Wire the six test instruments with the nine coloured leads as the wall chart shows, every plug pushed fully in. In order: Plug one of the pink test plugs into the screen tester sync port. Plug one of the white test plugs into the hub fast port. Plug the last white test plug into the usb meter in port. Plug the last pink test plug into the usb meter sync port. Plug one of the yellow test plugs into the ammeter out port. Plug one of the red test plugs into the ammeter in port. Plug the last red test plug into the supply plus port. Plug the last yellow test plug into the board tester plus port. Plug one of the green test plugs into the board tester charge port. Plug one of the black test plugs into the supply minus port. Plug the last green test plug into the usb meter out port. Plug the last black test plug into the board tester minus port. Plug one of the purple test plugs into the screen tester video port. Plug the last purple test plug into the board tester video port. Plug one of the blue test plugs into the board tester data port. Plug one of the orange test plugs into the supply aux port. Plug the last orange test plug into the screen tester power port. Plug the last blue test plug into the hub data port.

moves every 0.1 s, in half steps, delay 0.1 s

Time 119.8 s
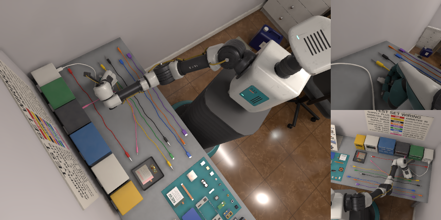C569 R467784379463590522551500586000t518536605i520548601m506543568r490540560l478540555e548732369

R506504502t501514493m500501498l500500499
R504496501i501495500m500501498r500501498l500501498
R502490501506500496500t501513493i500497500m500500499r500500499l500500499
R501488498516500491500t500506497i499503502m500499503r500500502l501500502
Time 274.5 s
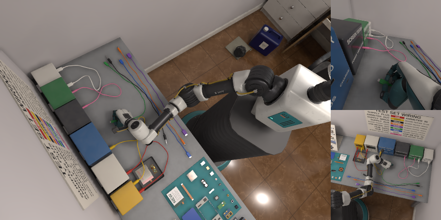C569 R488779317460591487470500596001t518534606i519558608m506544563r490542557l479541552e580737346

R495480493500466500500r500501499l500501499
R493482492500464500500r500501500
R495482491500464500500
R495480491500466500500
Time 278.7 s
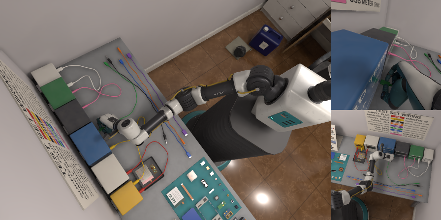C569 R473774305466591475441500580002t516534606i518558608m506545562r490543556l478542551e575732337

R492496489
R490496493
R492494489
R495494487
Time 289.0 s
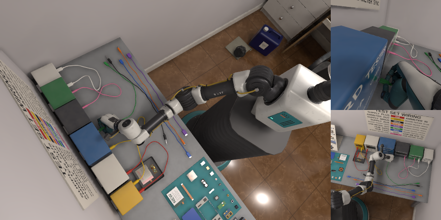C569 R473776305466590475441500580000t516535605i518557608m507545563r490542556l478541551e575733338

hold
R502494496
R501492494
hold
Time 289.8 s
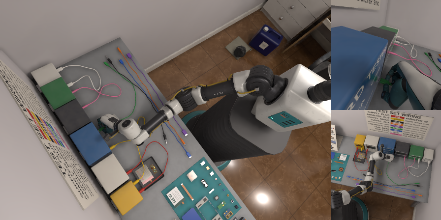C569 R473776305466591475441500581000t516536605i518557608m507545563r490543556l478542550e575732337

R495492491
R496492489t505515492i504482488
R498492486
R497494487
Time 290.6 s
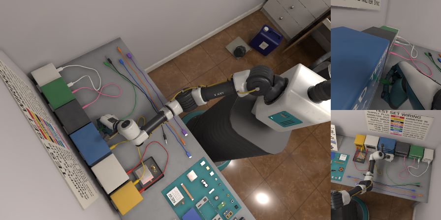C569 R473776304466591475441500581000t516536605i518557608m507545563r490543556l478542550e575732336

R490492488
R491492487
R493492483
hold
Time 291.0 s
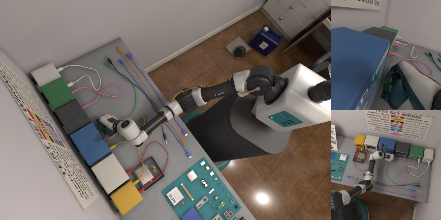C569 R472776304466591475441500581000t515536605i518557608m507545563r490543556l478542550e575732335

R492492485t504516491i504483489
hold
hold
hold
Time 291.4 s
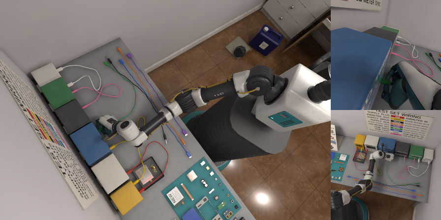C569 R471776303466591475441500581000t515536605i518557608m507545563r490543556l478542550e574731334

hold
R499494493t502508496i502490495
R501494498t500501500i500499500
R501496498t500498501i500502500
R501496498t500496500i500503499
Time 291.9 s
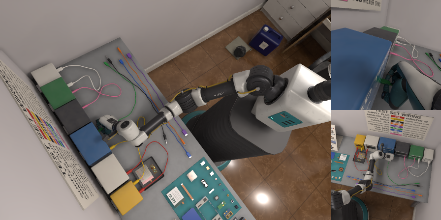C569 R472776303466590475441500581001t515535605i518558608m507545563r490543556l478542550e574732335

R503498499t501494500i499505499m500499503r500499502l500499501
Rt502494500i499505499m500499506r500496504l501498505
Rt502498501r500499505l500498504
Ri500501500m499500506r500499503l501499506
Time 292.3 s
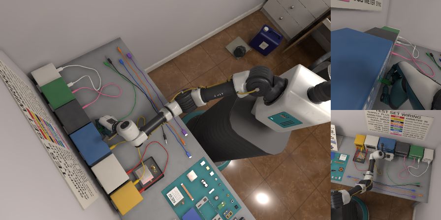C569 R471776303466590474440500580009t515529605i518564608m507544566r490542558l478541552e575732335

Rt501501501m499500506r500501504
Rl501499504
Ri500499500r500500503l500500502
Rr500500502l500500501
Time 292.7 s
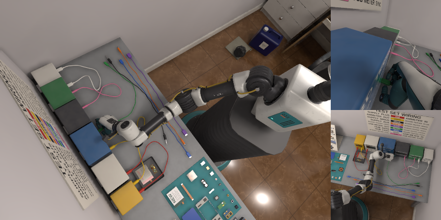C569 R472776303466590475440500580009t517529606i518565608m506543573r490541563l479539558e575732335

R505492503m500500501
R522474511m500501502r500499501
R543456517500498500500m500500501r500499501
R568454511500488500500r500499501
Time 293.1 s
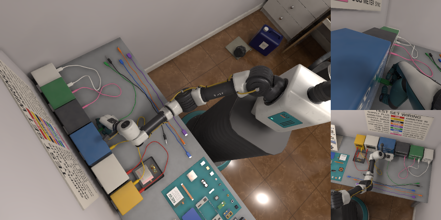C569 R473775304466590475441500580009t517530607i518564608m506543574r490541565l478539559e575732337

R585464499500476500500t500498500i500502500
R584478488500466500500
R575486479501462498500
R568492475499460497500
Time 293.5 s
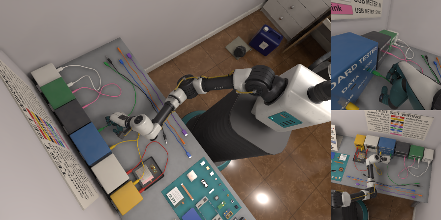C569 R487768304469590470430499572011t517528607i518566608m506543575r490540566l479539559e579733356

R564492474499458497500
R563492475501458498500
R562492475500460500500
R558494477500462500500
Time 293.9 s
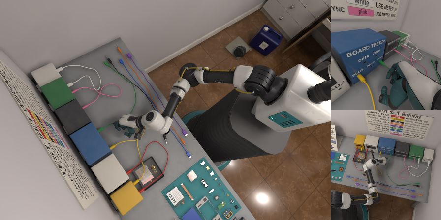C569 R500767299479591464413500550012t517528607i518566608m506543575r490540566l479539559e580729370

R550494480498468499500
R531494486499480497500
hold
R504498497500498500500
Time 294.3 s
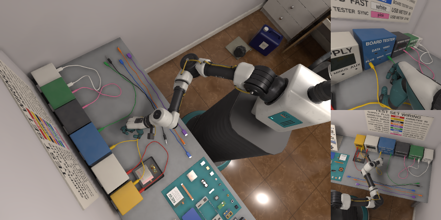C569 R510766295487591460405500531012t517528607i518566608m506543575r490540566l479539559e580723378

hold
hold
R501496498
B497499500
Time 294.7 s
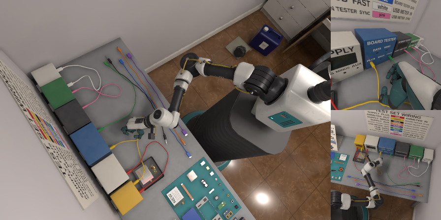C569 R510766295487591459405500530012t517528607i518566608m506543575r490540566l479539559e580722379

B488495500
B477491501
B472489501
B474489500
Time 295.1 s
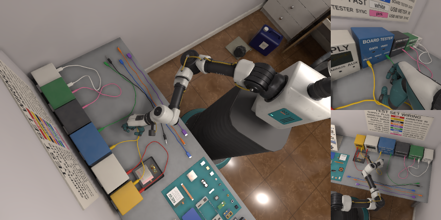C569 R511766301488591460405500530012t517528607i518566608m506543575r490540566l479539559e581722384

B482492500
hold
hold
hold
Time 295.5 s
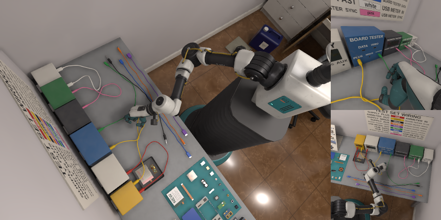C569 R512766310487590459404500530012t517528607i518566608m506543575r490540566l479539559e582723392

hold
hold
hold
hold
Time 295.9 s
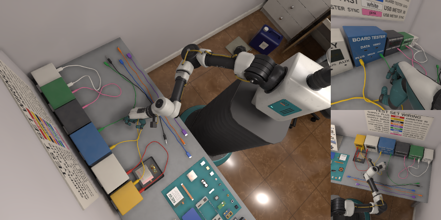C569 R512766308487591459405500530012t517528607i518566608m506543575r490540566l479539559e582723392

hold
hold
R533500496500486500500
R565502494500472500500
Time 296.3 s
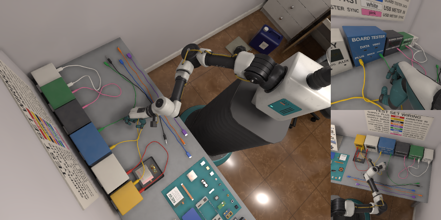C569 R513766308488590459404500529012t517528607i518566608m506543575r490540566l479539559e582723392

R589504492500464500500
R594504491500462500500
R597508490500460500500
R596512487501458498500
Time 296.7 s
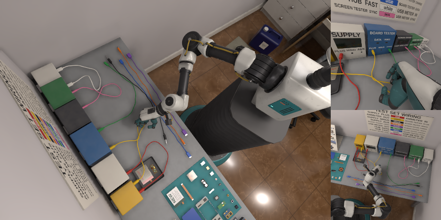C569 R530767307497591458400499505012t517528607i518566608m506543575r490540566l479539559e580711401

R591524487501460498500
R586534489501464498500
R572538491498470499500
R555534492500478500500
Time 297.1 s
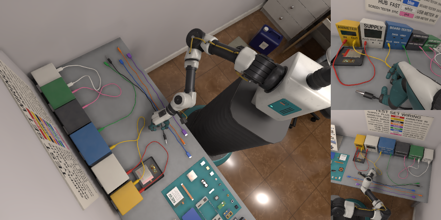C569 R548773305509591459402500480012t517528607i518566608m506543575r490540566l479539559e586711407

R532524494500486500500
hold
hold
hold
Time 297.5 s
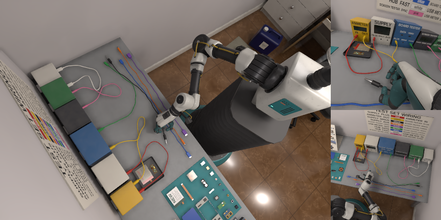C569 R553777305512591460404500471012t517528607i518566608m506543575r490540566l479539559e597721407

hold
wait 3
R500498496
hold
hold
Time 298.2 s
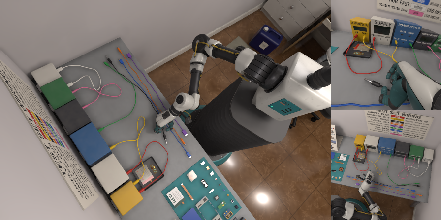C569 R553777305512591460404500471012t517528607i518566608m506543575r490540566l479539559e597721407

hold
R506506487
R510512476
R513516469
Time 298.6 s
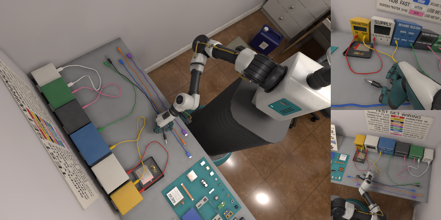C569 R553777304512591460404500471012t517528607i518566608m506543575r490540566l479539559e598723406

R512516470
R510520480
R504522491
R501522498
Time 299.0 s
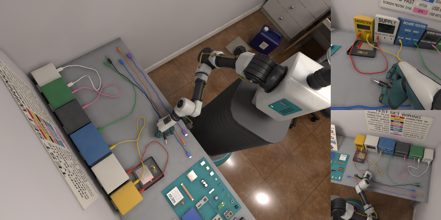C569 R555781299512591460404500471012t517528607i518566608m506543575r490540566l479539559e610736398

R500516500
R501508498
hold
hold
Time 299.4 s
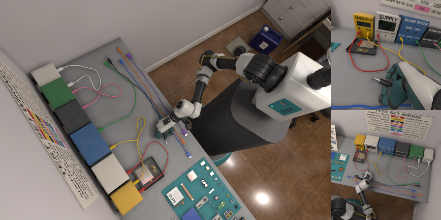C569 R555784299512591459404500471012t517528606i518566608m506543575r490540566l479539559e612738397

Rt500505500i500495500
hold
Ri500495500
Ri501495500
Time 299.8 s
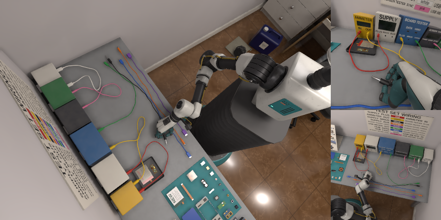C569 R555784299512591459404500471006t518532606i518563608m506543574r490540566l479539559e612738396

hold
Rt500501500i501495500
Ri500498499
Rt500507496i501492495m500500498r500501498l500500498
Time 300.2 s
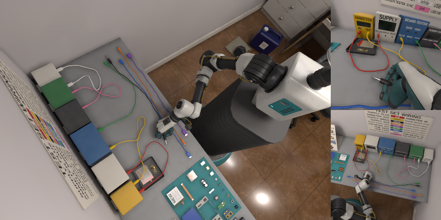C569 R555784299512591459404500471003t518533606i519559608m506543574r490540566l479539559e612738396

Rt501514492i502487491m500500497r500500497
Rt502516491i503485491m500500497r500500497l501500497
Rt501515493i501486492m500500497r500500497
Rt502515493i499485492m500500497r500500497l501501498
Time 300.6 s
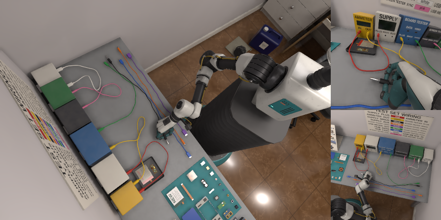C569 R555785299512591460404500471000t518535605i521557606m506543571r490540563l479539557e612739396

Rt503516492m500500497r500500497l501501498
Rm500500497r500500497l500500498
Ri503485491m500500497l500500498
Rt502516491m500500497r500501497l500500498
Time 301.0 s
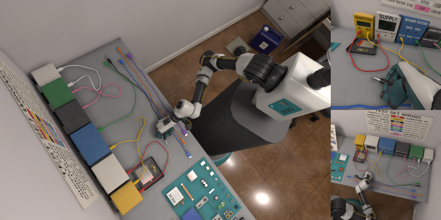C569 R555784299512591460404500471000t518535605i519557607m506543567r490540559l479540554e612739396

R497484496
R491452491m500501498l500501498
R480426481500506500500t502514493i502486492m500501498r499501499
R472418475500516500500t501510496i501490495r499501499
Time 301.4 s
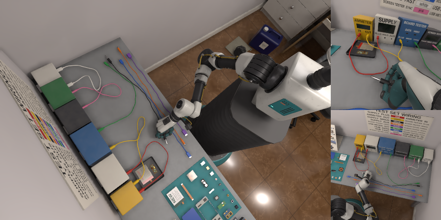C569 R554779298512591460404500472001t518535605i519557607m506544564r491541557l479541552e609737397

R468436471500526500500t501506497i500493497m500501498l500501499
R466460470500532500500r500501499
R468484471500536500500t502508496i502492496r500502499
R469494472502538501500t501507497i501493496
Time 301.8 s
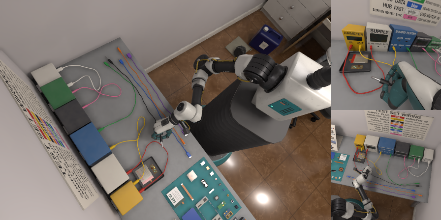C569 R547768293505591458401500490001t518535606i518558608m506545562r490542556l478542551e604740389

R471498472502538501500t501509496i502491495
R469498472500538500500t502511495i502489494
R469498473500538500500t502513493i503488493
R470498474502538501500t501508496i501492496
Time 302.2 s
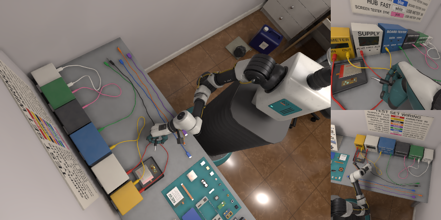C569 R540768287494591458401501516001t518535606i519557608m506545562r490543555l478542550e611750370

R470498474502538501500i499491495
R471498472500538500500t502507497i497493496
R469498472499538502500t502507496
R469500472501538503500
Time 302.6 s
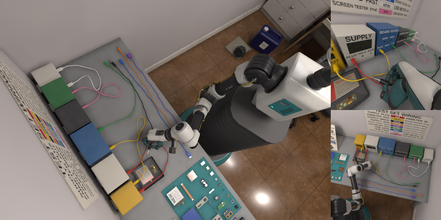C569 R533769282483591461409501541002t518534606i518557608m506545562r490543555l478542550e612752352

R469502473502538501500
R467504472500538500500
R467506472500538500500
R468508471500538500500
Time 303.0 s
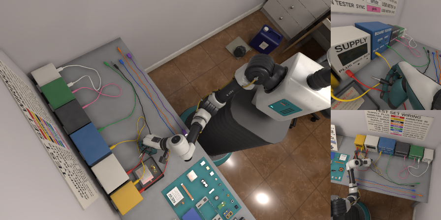C569 R526770277474591467422500563002t518534606i518557608m506545562r490543555l478542550e610750336

R474504476500528500500
R488500488499514502500
hold
hold
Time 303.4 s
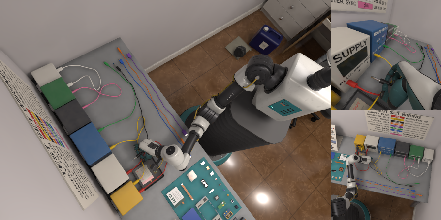C569 R521771273468591472434500575002t518534606i518557608m506545562r490543555l478542550e607746325

hold
R502496501
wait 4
R503494504
R504494504
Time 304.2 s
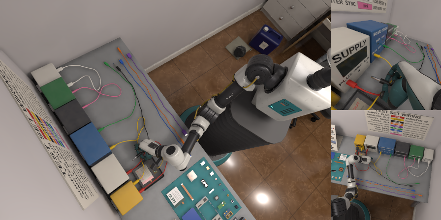C569 R521771273468591472434500575002t518534606i518557608m506545562r490543555l478542550e607746326

hold
hold
hold
R496500496491504491500
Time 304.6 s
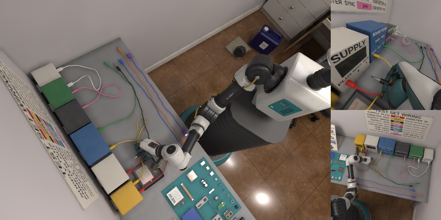C569 R521771274468591472434500575002t518534606i518557608m506545562r490543555l478542550e607746326

R488506492480508481500
R482508491473510478500t501508496
R484508492473510478500
R485508490473510478500t501510495i502491495m500500501
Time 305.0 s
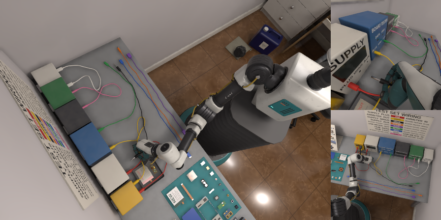C569 R519773272477589461439518577002t518534606i518557608m506545562r490543555l478542550e602745326

R485508490473510478500t501509495
R477510484480508486500t501508496i501492496
R469508478488504492500t502510495i502491495
R473504478t502509495i502492495m500500499
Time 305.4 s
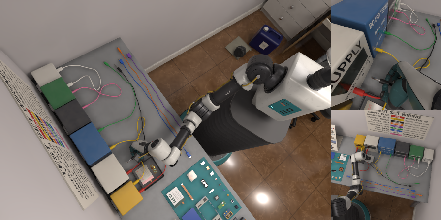C569 R515775269485584449447537576001t518534606i518557608m506545563r490543555l478542550e596742328

R481498484498500499500t501508496i501492496
R489496490t501507496i500493496
R492496494t501507497
R493494496
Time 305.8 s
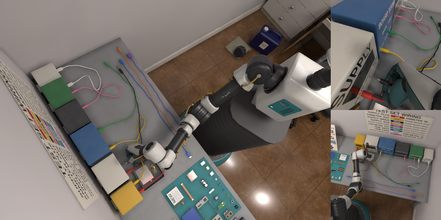C569 R511776265486584448447539576002t518534606i518557608m506545562r490543555l478542550e593738324

R493494496
hold
hold
hold
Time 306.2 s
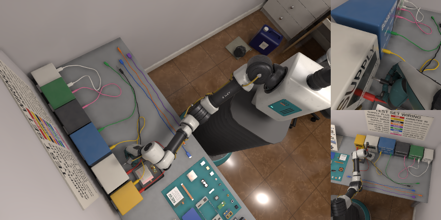C569 R509776265486584447447538576002t518534606i518557608m506545562r490543555l478542550e592737323

R502496501
R499498502
R500496500500498500500
R502494496
R502494496t502509495i502491495m500500501
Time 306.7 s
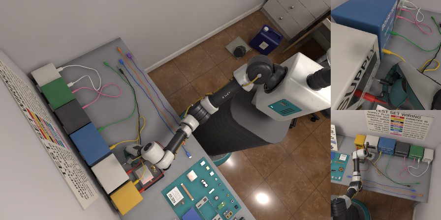C569 R509776265486584447447538575002t518534606i518557608m506545562r490543555l478542550e591737323

R500494500t501507496i501493496
Rt501507496
hold
hold
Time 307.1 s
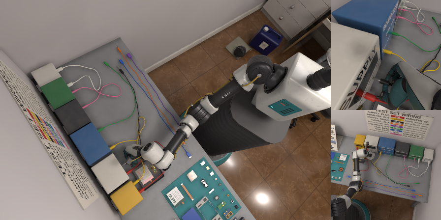C569 R509776264486584447446538575002t518534606i518557607m506545563r490543555l478542550e591737322

R498496499500498500500
R495494497
R494494495
R495496493
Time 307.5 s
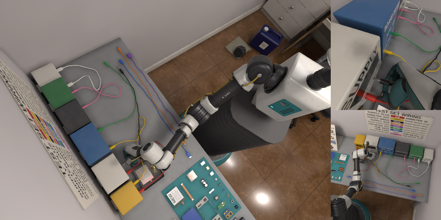C569 R508776264487584447446538575002t518534606i518558607m506545563r490543555l478542550e591736322

R494494490t503509496i502491496
R493492488t503511495i502490495
R490492488t503512494i502488494
R488494492t503514492i502486492
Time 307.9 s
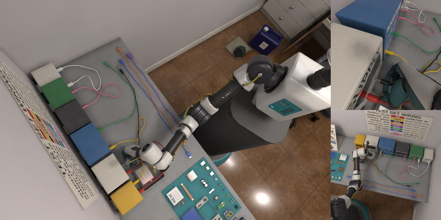C569 R507775263487584448446538575001t517535605i519558607m506545563r490543555l478542550e590735320

R493496492t503516491i503485491
R492492489i503484490
R488492488
R485494490t504516491
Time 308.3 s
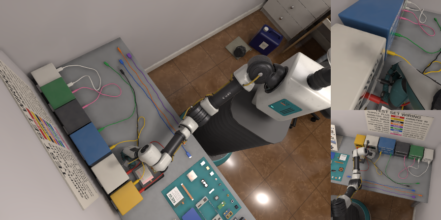C569 R506775262487584448446538575001t517535605i519558608m506545563r490543555l478542550e589733319

R485494486
R486492482
R485492481
R484492483
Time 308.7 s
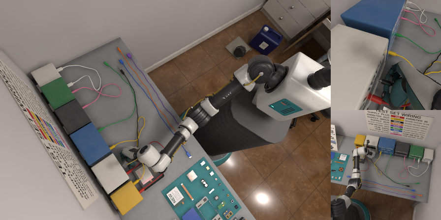C569 R505775261487584448446538575001t515535605i519558608m506545563r490543555l478542550e588732317

R490492488
hold
hold
hold
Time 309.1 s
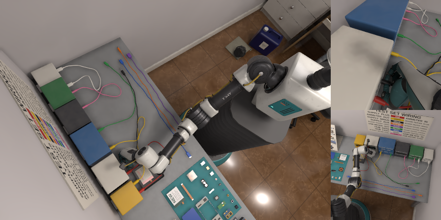C569 R503775260487584448446538575001t515535605i519558608m506545563r490543555l478542550e588731316

R500490496
R503490499
R504490500
R503490499t504516491i503483489
